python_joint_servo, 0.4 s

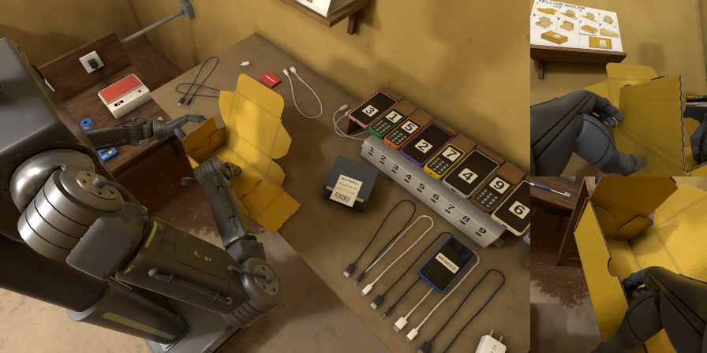R joints 26 39 -73 119 22 -63 33, 334 -42 870, -11 -7 -99, 71 69 -12, 81, tips 13 -10 103, 18 87 104, 5 90 104, -11 90 102, -24 88 86. L joints -28 23 -10 108 -42 21 94, 376 123 924, 43 -75 -50, -80 -7 -59, 51, tips 14 -6 105, 17 -70 105, 3 -70 105, -11 -71 103, -23 -72 92. Torso joints 850. Base. Camera 167 -533 1668, 29 46 -84, 77 -64 -9
right.servo_j([0.461, 0.674, -1.274, 2.076, 0.377, -1.091, 0.576])
right.gripper.move(0.081)
right.move_thumb(0.013, -0.010, 0.103)
right.move_index(0.018, 0.087, 0.104)
right.move_middle(0.005, 0.090, 0.104)
right.move_ring(-0.011, 0.090, 0.102)
right.move_little(-0.024, 0.088, 0.086)
left.servo_j([-0.489, 0.405, -0.177, 1.887, -0.732, 0.358, 1.644])
left.gripper.move(0.051)
left.move_thumb(0.014, -0.006, 0.105)
left.move_index(0.017, -0.070, 0.105)
left.move_middle(0.003, -0.070, 0.105)
left.move_ring(-0.011, -0.071, 0.103)
left.move_little(-0.023, -0.072, 0.092)
torso.move(0.850)
base.move(0.000, 0.000, 0.000)

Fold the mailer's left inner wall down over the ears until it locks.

right.servo_j([0.475, 0.655, -1.285, 2.032, 0.431, -1.124, 0.559])
right.gripper.move(0.068)
right.move_thumb(0.013, -0.005, 0.104)
right.move_index(0.018, 0.089, 0.104)
right.move_middle(0.004, 0.059, 0.104)
right.move_ring(-0.011, 0.089, 0.102)
right.move_little(-0.023, 0.088, 0.086)
left.servo_j([-0.379, 0.483, -0.200, 1.789, -0.775, 0.639, 1.519])
left.gripper.move(0.049)
left.move_thumb(0.013, -0.008, 0.105)
left.move_index(0.018, -0.069, 0.105)
left.move_ring(-0.011, -0.070, 0.103)
torso.move(0.849)
